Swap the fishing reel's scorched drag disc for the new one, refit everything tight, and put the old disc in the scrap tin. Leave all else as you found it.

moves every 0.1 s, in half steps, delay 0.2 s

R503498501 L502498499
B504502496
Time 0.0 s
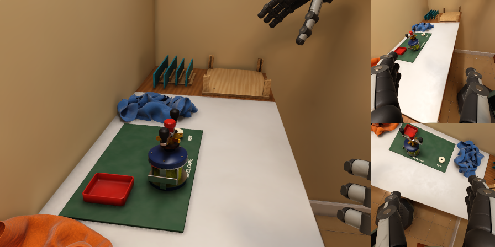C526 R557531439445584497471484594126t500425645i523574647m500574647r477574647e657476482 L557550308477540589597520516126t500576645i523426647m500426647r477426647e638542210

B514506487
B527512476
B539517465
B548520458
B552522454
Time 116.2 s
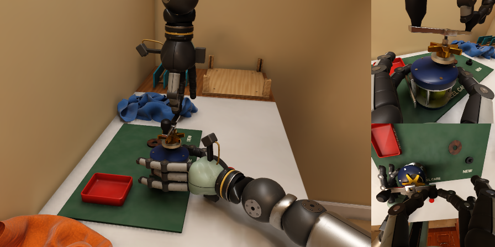C526 R495572415500600499520501598014t500483644i523577645m500515646r477578645e560475443 L492595396427507568569500573080t500552645i523423645m500454647r477423645e588583284

R496498501
R496498501
R496500501
R500500500
R506500498
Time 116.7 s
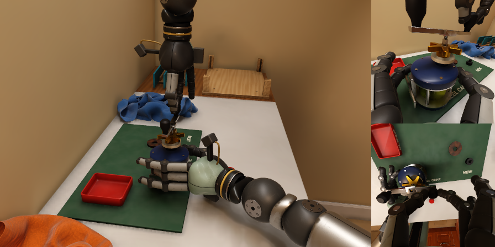C526 R494572415500600499520501598014t500483644i523577645m500515646r477578645e559475442 L492595396427507568569500573080t500552645i523423645m500454647r477423645e588583284

R506502498
R505504497
R503504498
R501504497
hold
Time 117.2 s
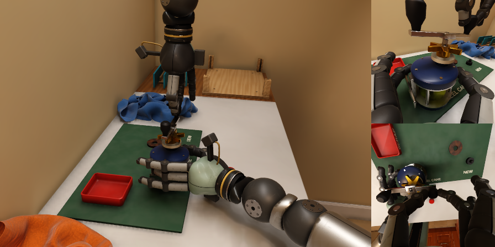C526 R495573415500600499520501598014t500483644i523577645m500515646r477578645e559476443 L492595396427507568569500573080t500552645i523423645m500454647r477423645e588583284

hold
hold
R502492499
R502486499
R502484499
R502484499
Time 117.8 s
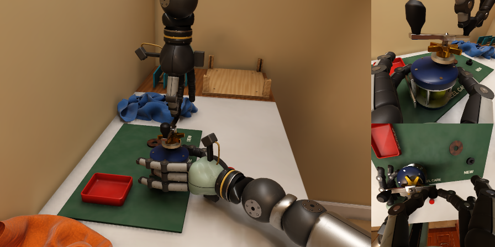C526 R495573414500600499520501598014t500483645i523577645m500515645r477578645e559476442 L492595396427507568569500573080t500552645i523423645m500454647r477423645e588583284

R504492499
R507500500
hold
R503500501
R498500501
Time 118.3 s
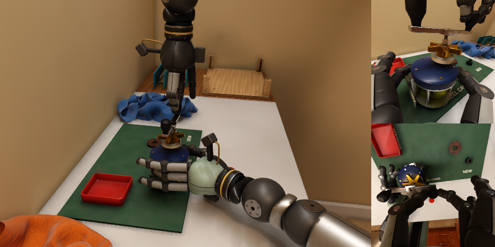C526 R495572415500600499520501598014t500483644i523577645m500515646r477578645e560475443 L492595396427507568569500573080t500552645i523423645m500454647r477423645e588583284

R496500501
R494500499
R496500501
R500500500
R506500498
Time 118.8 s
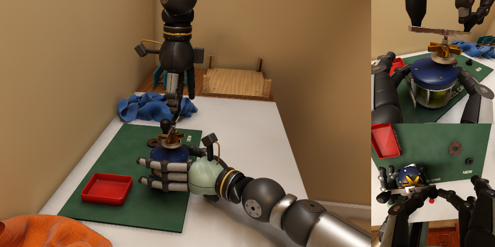C526 R494572415500600499520501598014t500483644i523577645m500515646r477578645e559476442 L492595396427507568569500573080t500552645i523423645m500454647r477423645e588583284

R508502497
R506504498
R503504498
R501504497
hold
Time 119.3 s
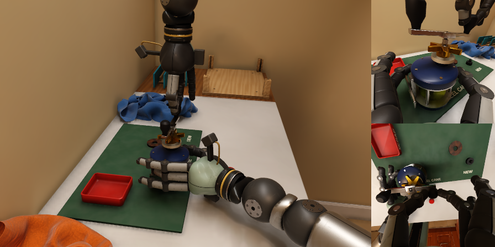C526 R495573415500600499520501598014t500483644i523577645m500515646r477578645e559476443 L492595396427507568569500573080t500552645i523423645m500454647r477423645e588583284

hold
hold
R503494498
R502492496
R501490494
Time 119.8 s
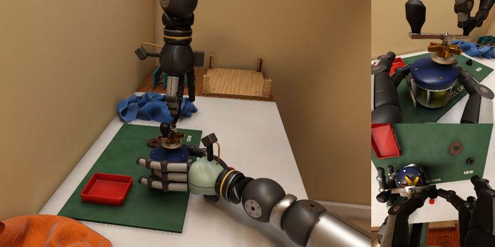C526 R495574414500600499520501598014t500483644i523577645m500515645r477578645e559476443 L492595396427507568569500573080t500552645i523423645m500454647r477423645e588583284

R501488494503502501500
hold
R502494496500500500500
hold
hold
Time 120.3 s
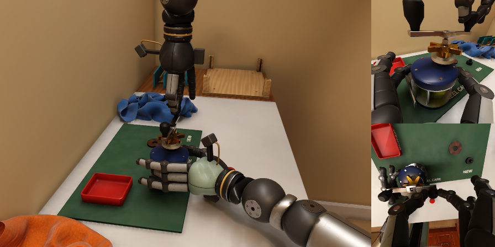C526 R495572414500600500521500598014t500483644i523577645m500515645r477578645e559475442 L492595396427507568568500573080t500552645i523423645m500454647r477423645e588583284

R502498499
R502498499500498500500
R504502499
R508504497
R506504498
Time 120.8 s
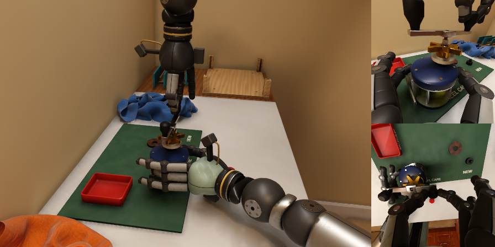C526 R495572414500600500520500598014t500483644i523577645m500515645r477578645e559475442 L492595396427507568569500573080t500552645i523423645m500454647r477423645e588583284

R502500499
R497500499
R496500501
R496500501
R497498499
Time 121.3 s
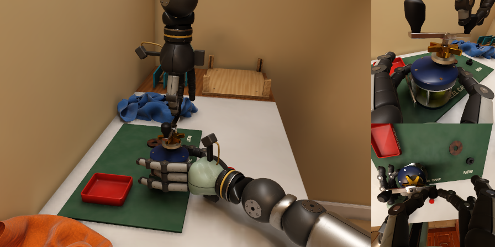C526 R494573414500600499520501598014t500483644i523577645m500515645r477578645e559476442 L492595396427507568568500573080t500552645i523423645m500454647r477423645e588583284

R501500497
R505502497
R508502497
R508502497
R503504498
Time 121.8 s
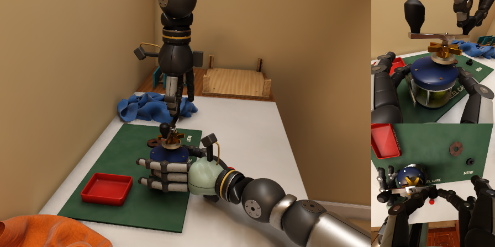C526 R494574414500600499520501598014t500483644i523577645m500515645r477578645e559476442 L492595396427507568568500573080t500552645i523423645m500454647r477423645e588583284

R501506497
hold
Rt500517493m500474487
Rm500472486
Rt500517492
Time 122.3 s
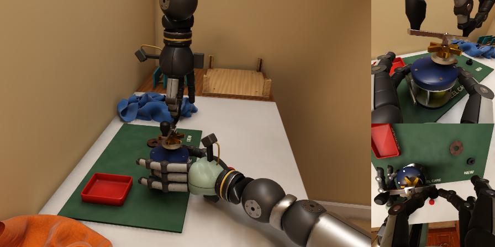C526 R495575414500600499520501598014t500484644i523577645m500516646r477578645e558477442 L492596396427507568569500573080t500552645i523423645m500454647r477423645e588583284

Rt500517493
R502494496t500516493m500473486
R502490496
R502486496
R502486496
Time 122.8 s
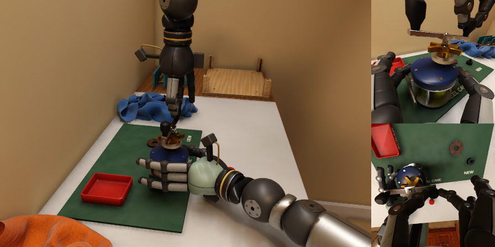C526 R495574414500600499520501598014t500484644i523577645m500516646r477578645e559476442 L492596396427507568568500573080t500552645i523423645m500454647r477423645e588583284

R503490498
hold
hold
hold
R502498496504500499500
R503498493507502500500
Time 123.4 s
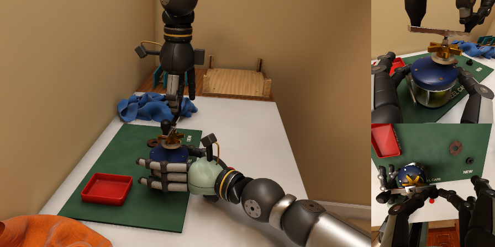C526 R495573414500600500520500598014t500484644i523577645m500516646r477578645e559476442 L492595396427507568568500573080t500552645i523423645m500454647r477423645e588583284

R502498492508502502500
R500498493508500502500
hold
hold
R503498498
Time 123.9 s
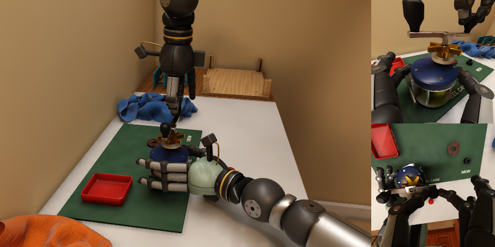C526 R495573413500600506520494598014t500484644i523577645m500516646r477578645e557475440 L492595396427507568568500573080t500552645i523423645m500454647r477423645e588583284

hold
hold
hold
R502500496
hold
R503500498
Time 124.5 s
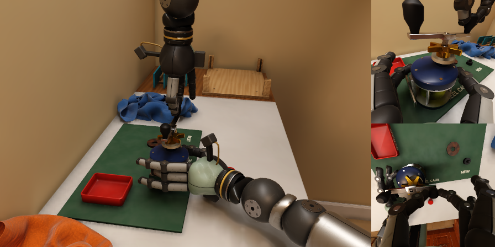C526 R495573413500600506520494598014t500484644i523577645m500516646r477578645e557475440 L492595396427507568568500573080t500552645i523423645m500454647r477423645e588583284

hold
R502500499
hold
R503498498
R502498496
